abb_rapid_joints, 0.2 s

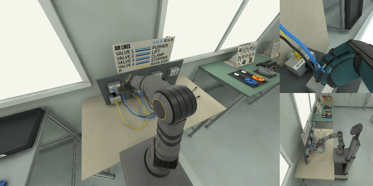R joints 29 6 31 115 42 30 -133, 517 60 262, 61 -24 -75, 9 97 -23, 8, tips 13 27 104, 20 49 106, 5 48 105. Torso joints 585. Base. Camera 13 127 759, 64 -28 -72, -40 -92 0
MoveAbsJ [29.0,5.8,30.5,115.4,42.4,30.5,-133.4], vmax, fine, tool0;
g_MoveTo 8.3;
Set_thumb [12.6,27.5,104.0];
Set_index [20.5,49.1,105.6];
Set_middle [5.0,47.7,104.8];
Set_torso [585.1];
Set_base [0.0,0.0,0.0];

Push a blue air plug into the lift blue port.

MoveAbsJ [21.2,11.2,30.6,110.6,31.9,27.2,-119.5], vmax, fine, tool0;
g_MoveTo 0.0;
Set_thumb [14.5,42.4,98.9];
Set_index [18.3,41.0,102.3];
Set_middle [4.7,40.6,101.5];
Set_base [0.1,0.1,0.0];
